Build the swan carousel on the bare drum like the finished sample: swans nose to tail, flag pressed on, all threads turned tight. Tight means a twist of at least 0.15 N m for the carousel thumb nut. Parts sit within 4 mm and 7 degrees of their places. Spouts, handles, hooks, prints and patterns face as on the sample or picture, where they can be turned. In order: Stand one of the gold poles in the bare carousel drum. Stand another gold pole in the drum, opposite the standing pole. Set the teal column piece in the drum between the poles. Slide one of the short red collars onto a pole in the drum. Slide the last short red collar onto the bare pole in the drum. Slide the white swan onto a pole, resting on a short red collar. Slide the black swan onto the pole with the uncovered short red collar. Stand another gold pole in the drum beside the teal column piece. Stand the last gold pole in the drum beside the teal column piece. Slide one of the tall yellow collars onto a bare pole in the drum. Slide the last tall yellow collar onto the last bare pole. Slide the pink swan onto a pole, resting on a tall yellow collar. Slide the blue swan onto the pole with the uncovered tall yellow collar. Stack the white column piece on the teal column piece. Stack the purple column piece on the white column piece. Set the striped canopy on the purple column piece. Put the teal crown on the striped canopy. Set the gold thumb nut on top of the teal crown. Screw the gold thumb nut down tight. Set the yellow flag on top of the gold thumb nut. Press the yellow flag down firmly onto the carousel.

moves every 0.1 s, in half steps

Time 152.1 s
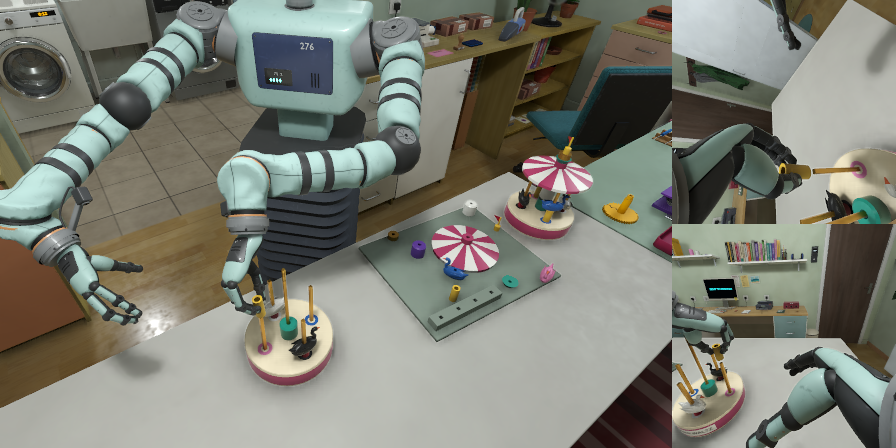C541 R418631353568570523530502405081t513490603i518589604m503590605e395590436 L467635351536592485539500592009t513473604i520452605m506450605e527598413

hold
hold
L502500504503500507500
L505504503504500512500
L505506503503500509500
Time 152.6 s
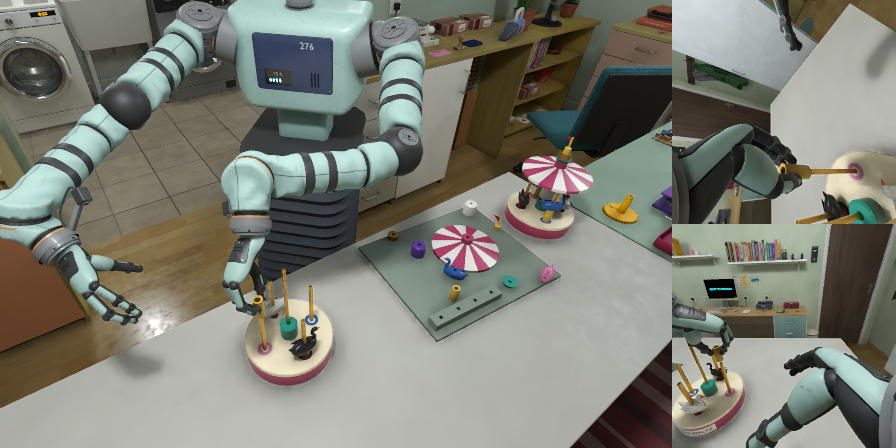C541 R418631353568570523530502405081t513490603i518589604m503590605e395590436 L467636351531594486539500592009t513473604i520452605m506450605e529599413

L505510503
L502514504
L501520503
L501534503
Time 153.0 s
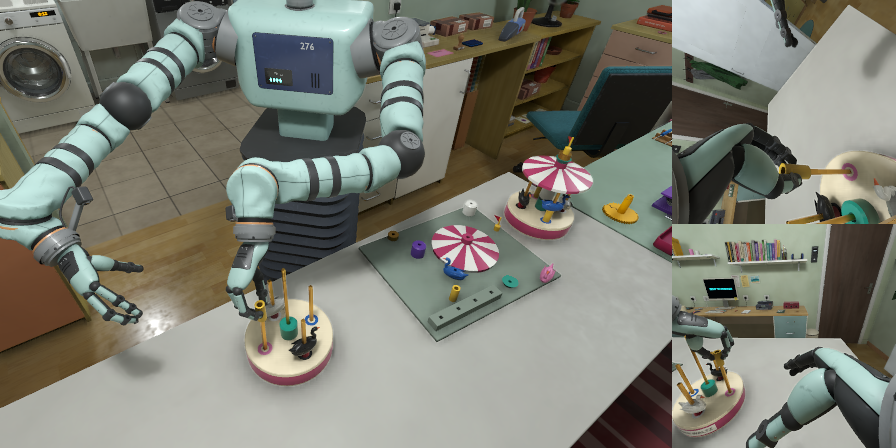C541 R418631353568570523530502405081t513490603i518589604m503590605e395590436 L467640351530595487539500592009t513473604i520452605m506450605e529601414

L499550504499500502500
L501562506
L499566504
L499560504
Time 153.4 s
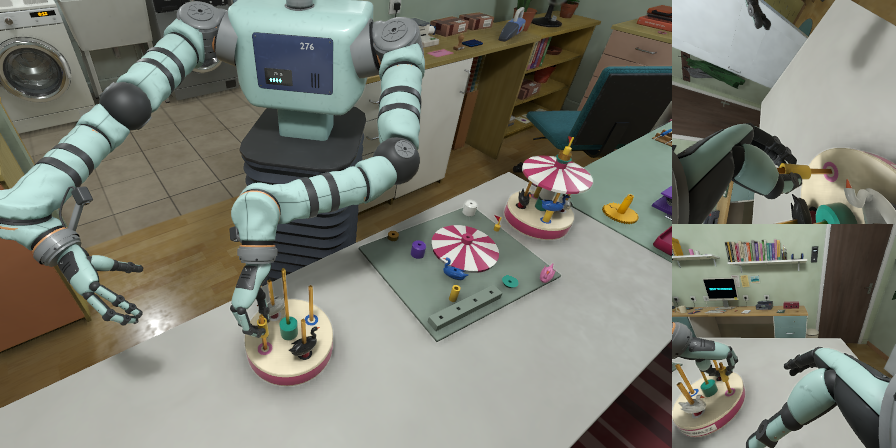C541 R418631353568570523530502405081t513490603i518589604m503590605e395590436 L467653352529595487539501592009t513473604i520452605m506450605e528606417

L499548504i500504499
L502536504
L502522504t500493498i499503499m500504498
L501510503t500498500i499501500m500501500
